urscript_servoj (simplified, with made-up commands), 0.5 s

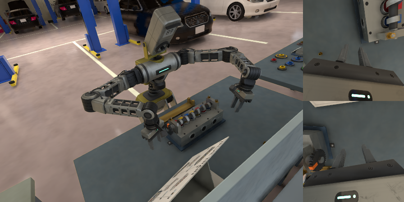R joints 108 63 -108 108 -83 86 27, 420 -298 121, 0 0 -100, 27 -96 0, 50. L joints 96 36 -92 75 -72 89 -77, 515 173 144, -11 -23 -97, -90 43 0, 31. Torso joints 375. Base. Camera 912 -536 758, -73 38 -57, 54 83 -14
right: servoj([1.8776, 1.1019, -1.8837, 1.8776, -1.4529, 1.4932, 0.4742])
right: rq_move(140)
left: servoj([1.6688, 0.6365, -1.6067, 1.3077, -1.2531, 1.5571, -1.3400])
left: rq_move(183)
set_torso([0.375])
set_base([0.000, 0.000, 0.0000])

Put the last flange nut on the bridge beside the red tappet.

left: servoj([1.6228, 0.6289, -1.6027, 1.2164, -1.2628, 1.4298, -1.0675])
